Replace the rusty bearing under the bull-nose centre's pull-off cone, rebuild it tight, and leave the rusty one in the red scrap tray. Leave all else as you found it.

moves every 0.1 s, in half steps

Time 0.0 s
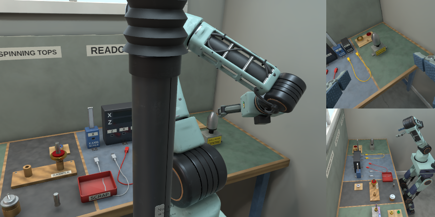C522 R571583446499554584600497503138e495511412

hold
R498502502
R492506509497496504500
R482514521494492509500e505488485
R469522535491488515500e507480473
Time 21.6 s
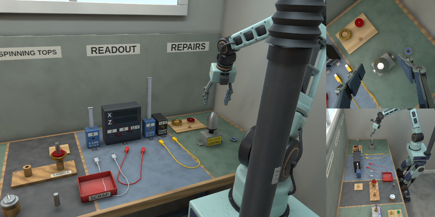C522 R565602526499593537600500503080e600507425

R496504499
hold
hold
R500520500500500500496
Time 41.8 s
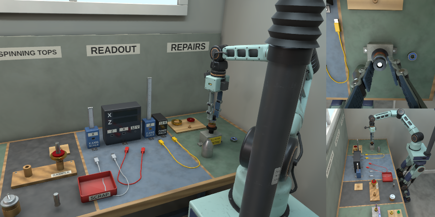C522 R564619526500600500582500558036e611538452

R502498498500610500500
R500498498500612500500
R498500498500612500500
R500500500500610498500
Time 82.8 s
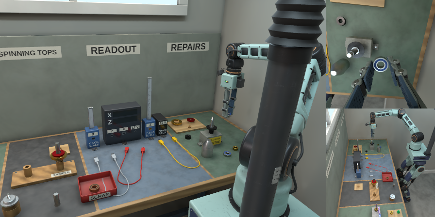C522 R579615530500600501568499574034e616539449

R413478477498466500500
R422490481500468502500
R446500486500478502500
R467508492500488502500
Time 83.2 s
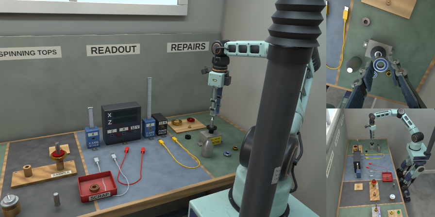C522 R565614526500600500552500586034e611537451

R484508497
hold
hold
hold
R502506500
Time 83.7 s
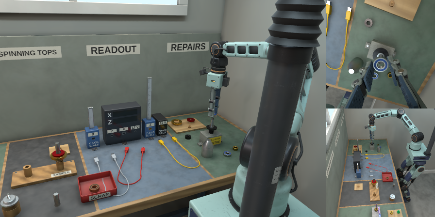C522 R564615526500600500551500586034e611537451

R502514498
R502520498
R500520500
R500516500
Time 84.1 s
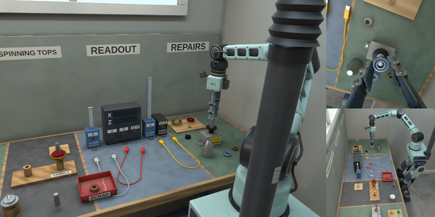C522 R564618526500600500551500586034e611538452

R500512500500508498500
R500506500500546498500e496498499
R502504500500586500500
R502504502500606500500
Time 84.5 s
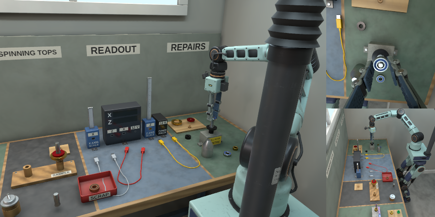C522 R564620526500600500576500565034e610537452

R502504500500612500500
R502504500500612498500
R502504500500612498500
R502506500500612500500
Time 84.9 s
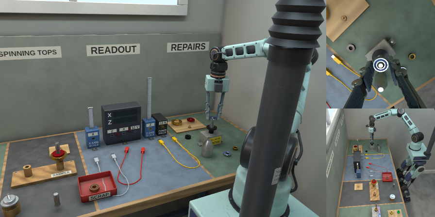C522 R564620526500600500599500489034e606531450

R502504500500612500500
R502504498500610500500
R502504500500604500500e480484496
R502504500500568500500
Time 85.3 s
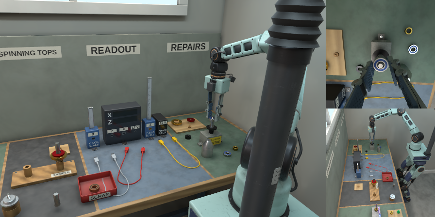C522 R564620526500600500561500420034e601526449

hold
hold
hold
R500500500
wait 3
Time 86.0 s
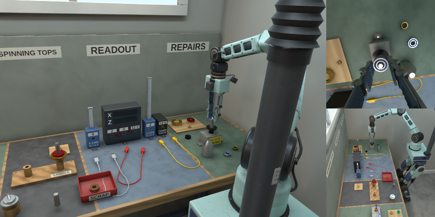C522 R564620526500600500552500414034e600526449

R500500500500500500510
R500500500500500500509
hold
hold
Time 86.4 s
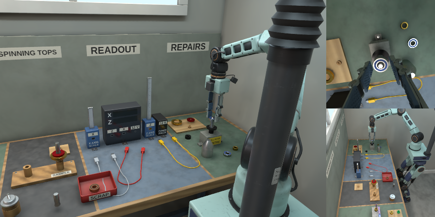C522 R564620526500600500551500414043e600526449

R500498500
R500492500
R500488500
R500486500
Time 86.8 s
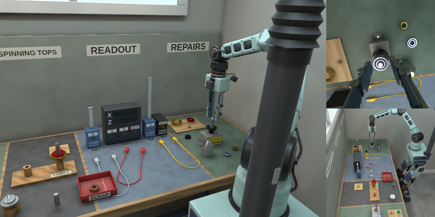C522 R564618526500600500552500414043e600525448

R500490500
hold
hold
R500500500498500500478
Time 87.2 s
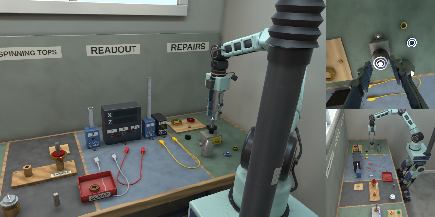C522 R564617526500600500551500414043e600525448

hold
hold
hold
hold
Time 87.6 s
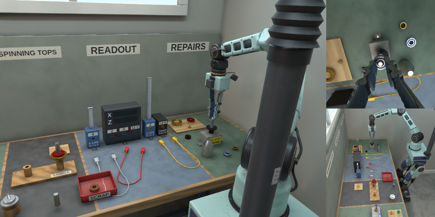C522 R564617526500600500551500414021e600525448

hold
R500504500
R500516500
R500526500
R500538500500500500500
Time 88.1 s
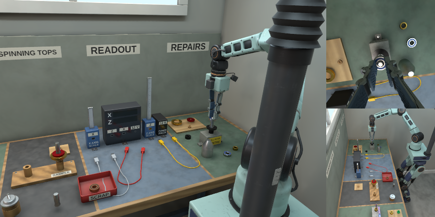C522 R564618526500600500551500414021e600526448

R500552500
R500560500
R500558498
R500556498
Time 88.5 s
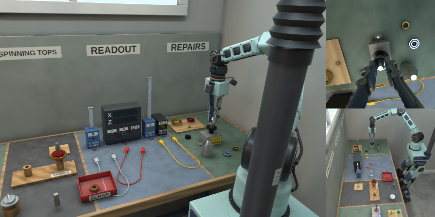C522 R564624526500600501551501414021e600527450

R500552498
R500542500
hold
hold
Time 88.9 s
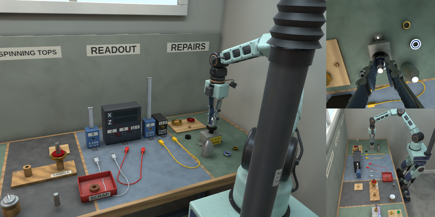C522 R564625526500600501551501414021e600528450

R500520500
R500496500
R500462498
R505430497500496500510
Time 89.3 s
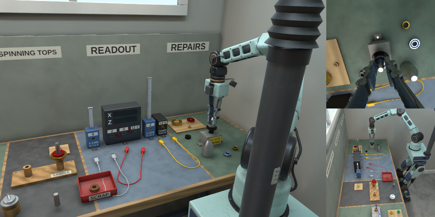C522 R564623526500600500552500414021e600527449

R532434484500476500500
R561464471500454500523
R583502461500446500500
R587534458500446500500e569506458
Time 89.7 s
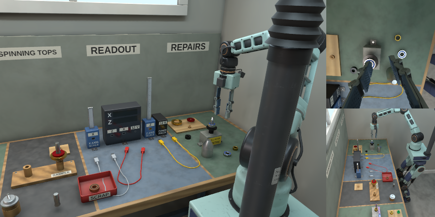C522 R575614520500600500573500432046e607522441

R580562462498446500500
R565580470498446500500
R543588480500448500500
R525584488500454500500
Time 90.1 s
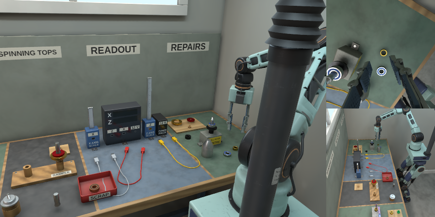C522 R590630513500600500594500466045e620528437

R511566494500466500500
R505546497500478500500
R500522498
R500506500
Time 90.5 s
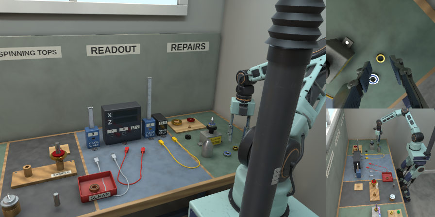C522 R591641512500600500599500484045e623534439

hold
hold
R500520502
R502540502
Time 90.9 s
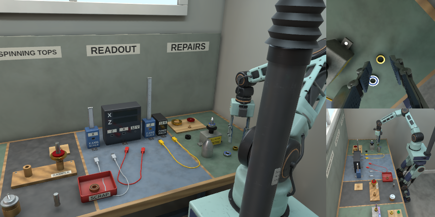C522 R591643513500600500599500483045e623534439

R502548502
R502540500500500498467
R500524500
R500510500500500500500
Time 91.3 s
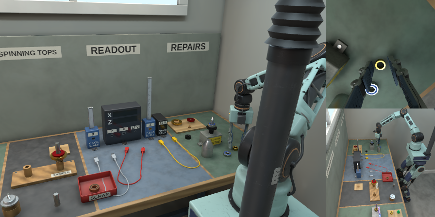C522 R591650513500600500599500483031e623538442

hold
hold
hold
hold
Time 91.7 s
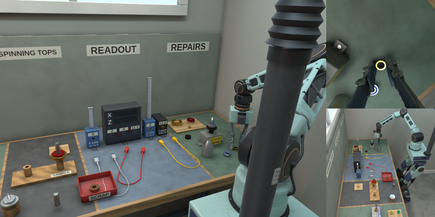C522 R591651513500600500599500483023e623538442

R500484500500492500500
R498466500500484500500
R494444501500470500500e505486485
R489430504500458500500e505486485
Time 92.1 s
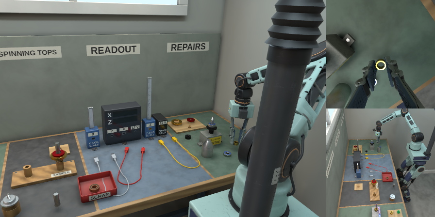C522 R590642513500600500600500500023e624536440

R478418510498448500500
R466416516498444500500
R451420523500442500500
R442428528500442500500
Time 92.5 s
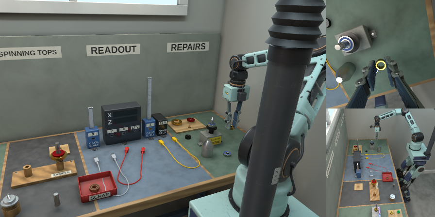C522 R582624517500600500591499541023e621533440

R433438532498440500500
R430448534498440500500
R435462532500442500500
R444476526502448502500
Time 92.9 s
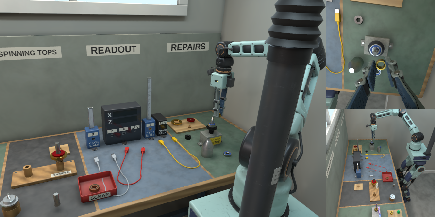C522 R568613524501600500565500576023e613534448

R462496517502460502500
R480512510500474500500
R491512504500486500500
hold
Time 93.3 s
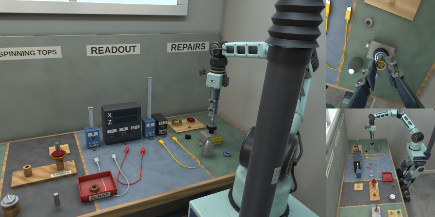C522 R563615526500600500550500586023e610537451

hold
hold
R500506500
R500514500
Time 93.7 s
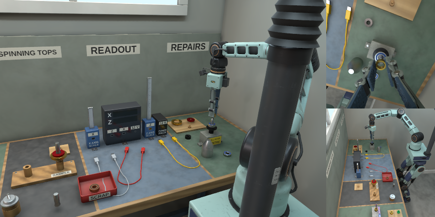C522 R564616526500600500551500586023e610537451

R500520500
R500520500
R502516500
R502512500500508500500
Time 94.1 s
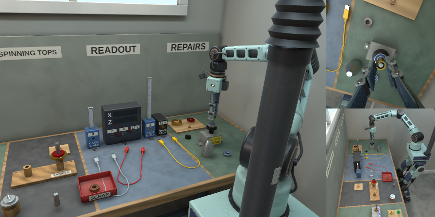C522 R564619526500600500551500586023e611538452

R502506500500546500500e498498500
R502504500500588500500
R502502500500608500500
R502500500500610498500
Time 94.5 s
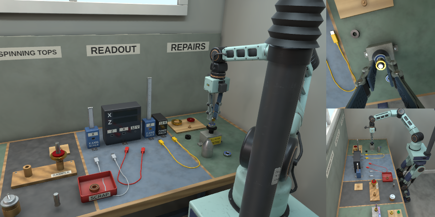C522 R564620526499600500593501538023e609536451

R502500500500608498500
R502500500500610500500
R500500498500610500500
R500500498500610498500e478480496
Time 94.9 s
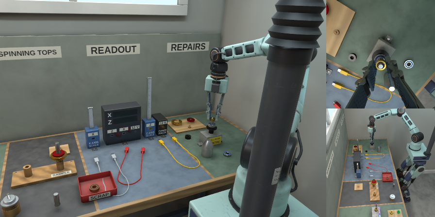C522 R564621526500600500591500458023e604530450

R500500498500610500500
R500500500500602500500
R500500500500564500500
hold
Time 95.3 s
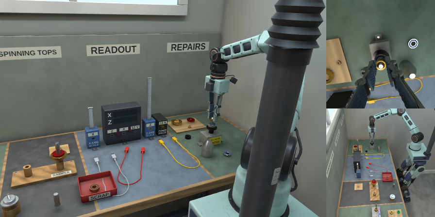C522 R564621526500600500551500414023e600526449

hold
R500500500500500500500
hold
R500502500
R500512500
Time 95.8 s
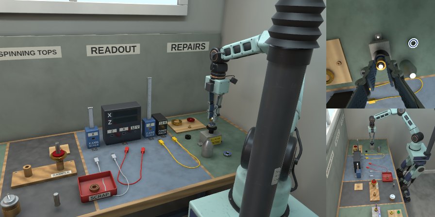C522 R564621526500600500551500414023e600526449

R500520500
R500520500
R500516500
hold
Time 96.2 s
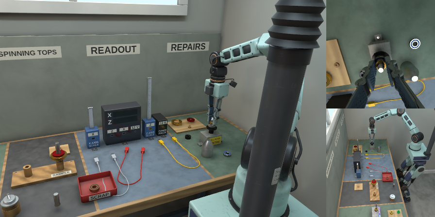C522 R564625526500600500551500414023e600528450

hold
R500502500
hold
R500502500500500500517
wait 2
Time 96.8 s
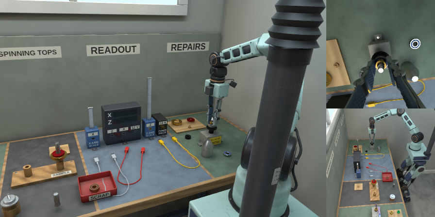C522 R564625526500600500551500414034e600528450

hold
hold
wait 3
R500482500500494500500
R500464498500482500500
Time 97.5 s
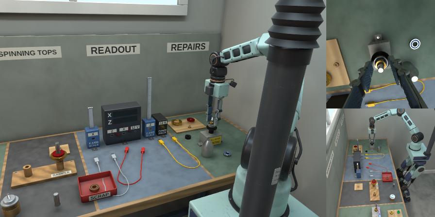C522 R564624526500600500553500415040e600527450

R507446487500460500500
R515442474500440500510
R529460453500424500500
R539492432498418500513
